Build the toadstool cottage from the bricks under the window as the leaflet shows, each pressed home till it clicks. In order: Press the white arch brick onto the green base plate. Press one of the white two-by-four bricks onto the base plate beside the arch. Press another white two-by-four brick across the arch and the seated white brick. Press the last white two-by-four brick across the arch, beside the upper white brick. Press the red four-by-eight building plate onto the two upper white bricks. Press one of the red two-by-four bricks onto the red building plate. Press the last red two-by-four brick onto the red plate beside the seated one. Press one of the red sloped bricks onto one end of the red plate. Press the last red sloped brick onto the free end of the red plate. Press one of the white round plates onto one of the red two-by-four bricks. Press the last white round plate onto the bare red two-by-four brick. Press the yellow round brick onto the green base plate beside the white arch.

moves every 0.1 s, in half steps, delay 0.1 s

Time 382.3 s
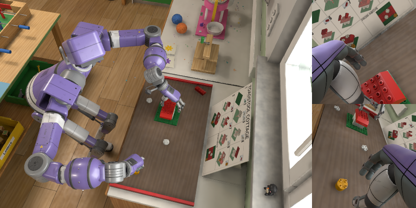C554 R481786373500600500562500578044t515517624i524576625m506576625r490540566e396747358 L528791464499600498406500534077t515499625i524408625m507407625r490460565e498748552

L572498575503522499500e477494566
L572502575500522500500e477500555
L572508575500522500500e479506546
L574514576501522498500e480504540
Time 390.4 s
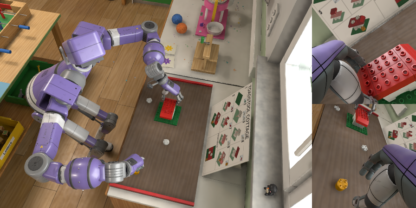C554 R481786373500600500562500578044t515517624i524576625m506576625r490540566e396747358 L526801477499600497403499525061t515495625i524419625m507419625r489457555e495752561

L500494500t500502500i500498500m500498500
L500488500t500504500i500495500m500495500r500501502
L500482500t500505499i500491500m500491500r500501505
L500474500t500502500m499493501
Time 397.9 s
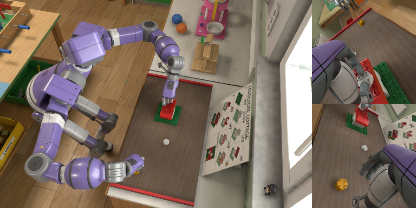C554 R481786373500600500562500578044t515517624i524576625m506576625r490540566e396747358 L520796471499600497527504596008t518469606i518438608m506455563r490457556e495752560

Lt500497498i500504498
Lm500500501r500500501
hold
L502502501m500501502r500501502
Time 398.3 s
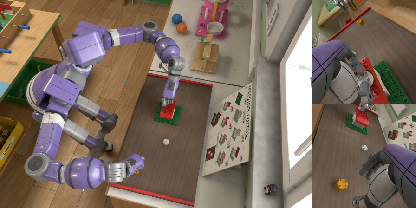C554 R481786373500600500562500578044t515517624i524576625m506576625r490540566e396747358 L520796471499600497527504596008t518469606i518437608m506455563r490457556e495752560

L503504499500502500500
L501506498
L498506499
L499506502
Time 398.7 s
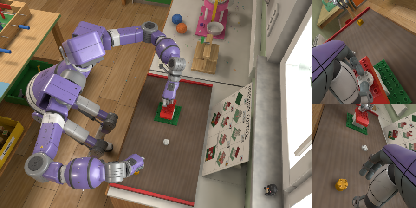C554 R481786373500600500562500578044t515517624i524576625m506576625r490540566e396747358 L520797471499600497528504596008t518469606i518437608m506456565r490458558e495753559

hold
L502502501
L502502501
hold
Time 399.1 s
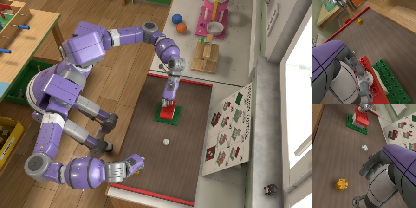C554 R481786373500600500562500578044t515517624i524576625m506576625r490540566e396747358 L520798471499600497528504596008t518469606i518437608m506456565r490458558e495753559

L500504500t500498499
Lt500497499i501505498
L501504498t500496498i501506497m500500499r500499499
L501510498i501507497
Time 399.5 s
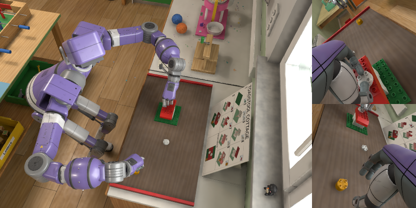C554 R481786373500600500562500578044t515517624i524576625m506576625r490540566e396747358 L520798471499600497528504596008t518469606i518437608m506456565r490458558e495753559

L500516500t500494498m500499498r500499498
L500520500i502508497
L500522500t500493497
L500524500
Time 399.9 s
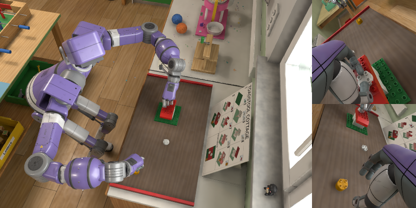C554 R481786373500600500562500578044t515517624i524576625m506576625r490540566e396747358 L520799471499600496528504596008t518469606i518437607m506455563r490457556e495754559

L500528500
Lt500493498
hold
L498520499
L498512499
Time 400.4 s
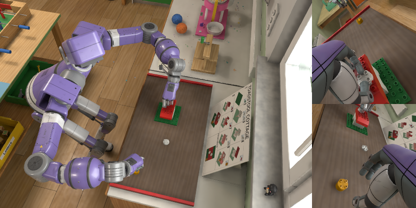C554 R481786373500600500562500578044t515517624i524576625m506576625r490540566e396747358 L520799471499600496527504596008t518469605i519437607m506455563r490457556e495754559

L498508499
L498504499
L500504500e500494500
hold
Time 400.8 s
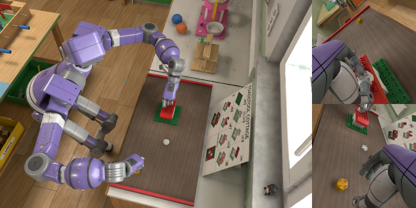C554 R481786373500600500562500578044t515517624i524576625m506576625r490540566e396747358 L520799471499600497527504596008t518469606i519437608m506455563r490457556e495753559

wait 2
L500504500t500495498i500506498
L500502500t500498499i500502499
Lt500501500i500499500
L500502500t500502500
L500500500t500503500i500498500
L500498500i500497500
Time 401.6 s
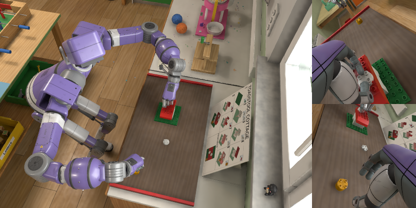C554 R481786373500600500562500578044t515517624i524576625m506576625r490540566e396747358 L520799471499600497528504596010t518470606i518437608m506455563r490457556e495753559

L500490500t500502500
L499484497m500501503r500501502
L498478484500498500500i499499500m500501506r500501505
L499478466500496500500m500500506r500501505
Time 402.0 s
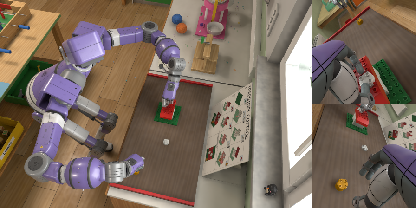C554 R481786373500600500562500578044t515517624i524576625m506576625r490540566e396747358 L520797470499600497527504596013t518473606i518434608m506455565r490457557e496751558

L500482440500492500500t499500500m500500506r500501505
L498488417500488500500m500501505r500501505
L498498402500486500500m500501504r500501504e519486429
L499508398500484500500r500501503
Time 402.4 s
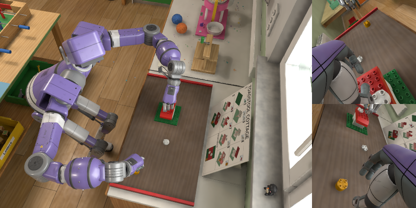C554 R481786373500600500562500578044t515517624i524576625m506576625r490540566e396747358 L520793456499600497521503598013t517473606i517433608m506456572r490459564e500749546

L498516395499484497500
L498526400498486499500m500500501
L498538407498486499500
L498548421500488500500e496514427
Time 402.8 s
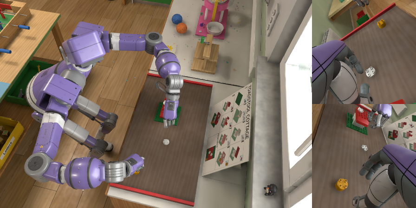C554 R481786373500600500562500578044t515517624i524576625m506576625r490540566e396747358 L519797434499600497510503599013t517473606i517433608m506457574r490460566e501751527

L499552441500492500500
L500552461498494499500
L501544481
L500534493
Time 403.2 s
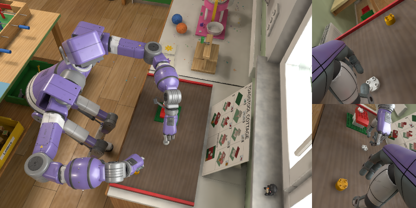C554 R481786373500600500562500578044t515517624i524576625m506576625r490540566e396747358 L519808423499600497504503600013t517473606i517433608m506457574r490460566e500755518

L501518498
L500506500
hold
hold
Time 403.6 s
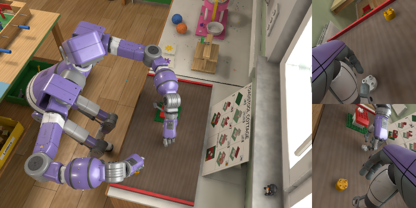C554 R481786373500600500562500578044t515517624i524576625m506576625r490540566e396747358 L519811422500600496504504600013t517473606i517433608m506457574r490460566e500757518

L501512498
L501522498
L499524497
L501518498
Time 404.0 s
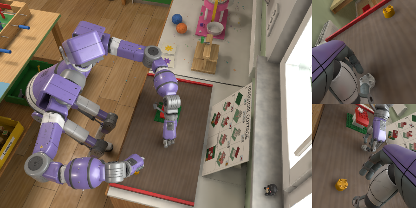C554 R481786373500600500562500578044t515517624i524576625m506576625r490540566e396747358 L519815422500600496504504600013t517473606i517433608m506457574r490460566e499759517

L500512500
L500508500
hold
hold
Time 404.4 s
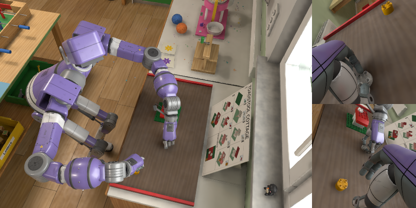C554 R481786373500600500562500578044t515517624i524576625m506576625r490540566e396747358 L519817422500600496504504600013t517473606i517434607m506457574r490460566e499760517

L500502500t500498501i500502501
Lt500496501i500505501
hold
Lt501497500i501505500
Lt500502500i500501500
Lt500499498i500503498m500500499r500500499
Lt500496498i501506497m500500497r500500497
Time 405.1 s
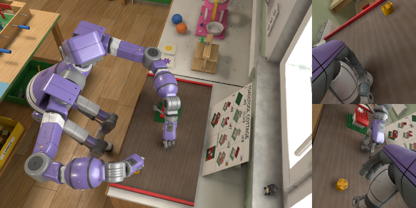C554 R481786373500600500562500578044t515517624i524576625m506576625r490540566e396747358 L519816422500600496504504600008t517470606i518438608m506457574r490460566e499760517

Lt501493497i502508496
L499500502m500500497r500500497
L499488504503502499500t501493497i501509496m500500497r500500497
L500470510i501509496m500500497r500500497
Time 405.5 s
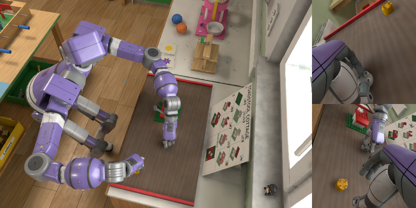C554 R481786373500600500562500578044t515517624i524576625m506576625r490540566e396747358 L519816422500600497504503600007t518470606i518438608m506457571r490460562e499759517

L504450522500504500500t500496498i501506498m500500497r500500497e509468526
L508438539497506501500t500498498i501504498m500500497r500499497e511464541
L508434559500508500500t500497498i501505498m500500497
L512432576500512500500m500499498r500499499
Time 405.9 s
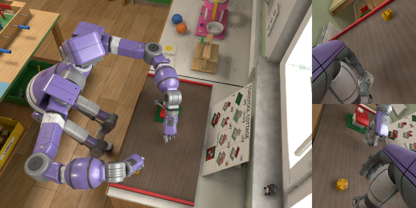C554 R481786373500600500562500578044t515517624i524576625m506576625r490540566e396747358 L520805428500600497508503600007t518469606i518438608m507456567r490459558e501752525

L513442584500514500500m500499498r500499499
L514452587501514503500t500496498i501506497m500499498
L514462589501514503500t500495497i501507496r500499498e495484569
L513476584502512501500t500494497i501508496
